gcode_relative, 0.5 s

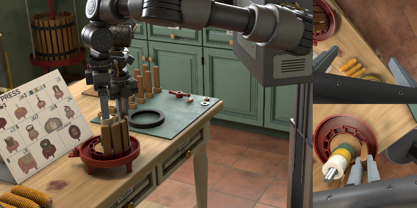R 537 -137 176, 0 0 -100, -91 -40 0, 11. L 594 152 331, 0 0 -100, 0 100 0, 110. Base. Camera 573 1552 916, -8 -92 -39, -99 12 -6

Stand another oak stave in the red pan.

T1 G91 G1 X0.3 Y-0.1 Z-2.8 A0.1 B0.1 C0.0 S34.0
